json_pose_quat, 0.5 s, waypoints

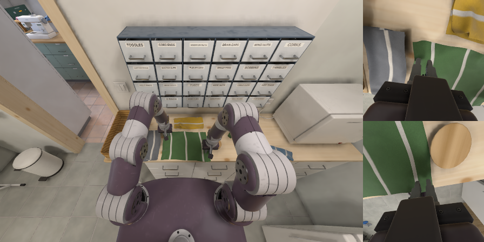R 370 -177 59, 5 0 -100, -1 -100 0, 16. L 507 111 55, 16 0 -99, 0 -100 0, 16. Base. Head 0 52. Camera 18 0 828, 62 0 -78, 0 -100 0
{"right": {"position": [0.370, -0.177, 0.059], "rotation": [0.001, 1.000, -0.004, 0.023], "gripper": 0.016}, "left": {"position": [0.507, 0.111, 0.055], "rotation": [0.002, 0.997, 0.000, 0.081], "gripper": 0.016}, "base": [0.000, 0.000, 0.000], "head": [0.001, 0.899]}

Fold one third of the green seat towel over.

{"right": {"position": [0.478, -0.125, 0.072], "rotation": [0.000, 0.996, -0.005, 0.091]}, "left": {"position": [0.397, 0.064, 0.068], "rotation": [0.000, 0.999, -0.004, 0.054]}}
